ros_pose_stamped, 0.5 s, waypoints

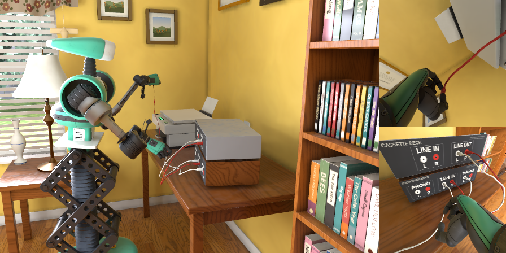R 404 95 830, 44 46 -77, 72 -69 0, 12, tips 17 28 106, 18 66 107, 6 44 75, -10 40 67, -22 39 60. L 348 648 1185, -8 99 -8, -100 -9 -2, 1, tips 16 -34 107, 18 -57 108, 7 -45 63, -10 -43 56, -22 -42 51. Base. Camera 315 -1656 1380, 12 97 -22, 99 -12 0
right_pose: {position: {x: 0.4039, y: 0.0955, z: 0.8298}, orientation: {x: -0.865, y: -0.371, z: -0.311, w: 0.131}}
right_gripper: {position: 0.0122}
right_thumb: {thumb_x: 0.0169, thumb_y: 0.0277, thumb_z: 0.1059}
right_index: {index_x: 0.0176, index_y: 0.0659, index_z: 0.1075}
right_middle: {middle_x: 0.0064, middle_y: 0.0438, middle_z: 0.0746}
right_ring: {ring_x: -0.0098, ring_y: 0.0401, ring_z: 0.0665}
right_little: {little_x: -0.0215, little_y: 0.0394, little_z: 0.0601}
left_pose: {position: {x: 0.3480, y: 0.6476, z: 1.1846}, orientation: {x: -0.546, y: 0.493, z: 0.495, w: 0.462}}
left_gripper: {position: 0.0014}
left_thumb: {thumb_x: 0.0162, thumb_y: -0.0344, thumb_z: 0.1065}
left_index: {index_x: 0.0185, index_y: -0.0570, index_z: 0.1077}
left_middle: {middle_x: 0.0067, middle_y: -0.0447, middle_z: 0.0629}
left_ring: {ring_x: -0.0098, ring_y: -0.0428, ring_z: 0.0555}
left_little: {little_x: -0.0219, little_y: -0.0417, little_z: 0.0507}
base: {forward: 0.0000, left: 0.0000, turn_left: 0.000}

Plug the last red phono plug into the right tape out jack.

right_pose: {position: {x: 0.4040, y: 0.0954, z: 0.8298}, orientation: {x: -0.865, y: -0.371, z: -0.311, w: 0.132}}
right_gripper: {position: 0.0130}
right_thumb: {thumb_x: 0.0170, thumb_y: 0.0275, thumb_z: 0.1055}
right_index: {index_x: 0.0172, index_y: 0.0659, index_z: 0.1074}
right_middle: {middle_x: 0.0064, middle_y: 0.0438, middle_z: 0.0747}
right_ring: {ring_x: -0.0096, ring_y: 0.0402, ring_z: 0.0658}
right_little: {little_x: -0.0214, little_y: 0.0395, little_z: 0.0602}
left_pose: {position: {x: 0.3930, y: 0.5138, z: 1.3041}, orientation: {x: -0.540, y: 0.397, z: 0.590, w: 0.451}}
left_gripper: {position: 0.0000}
left_thumb: {thumb_x: 0.0182, thumb_y: -0.0404, thumb_z: 0.1035}
left_index: {index_x: 0.0194, index_y: -0.0521, index_z: 0.1050}
left_ring: {ring_x: -0.0101, ring_y: -0.0429, ring_z: 0.0554}
left_little: {little_x: -0.0215, little_y: -0.0416, little_z: 0.0509}
base: {forward: 0.0002, left: 0.0000, turn_left: 0.000}
